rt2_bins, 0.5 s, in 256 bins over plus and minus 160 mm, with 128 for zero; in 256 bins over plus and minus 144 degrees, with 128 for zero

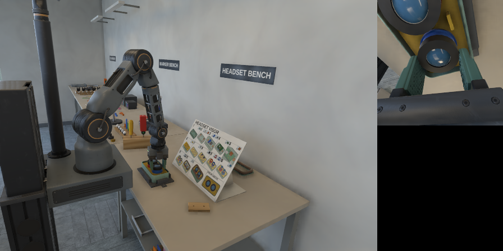R 362 76 78, 0 1 -100, 98 -20 0, 53. Base. Camera -47 -870 610, 50 82 -29, 86 -51 5

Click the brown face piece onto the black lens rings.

0 128 128 128 128 128 128 71 128 128 128
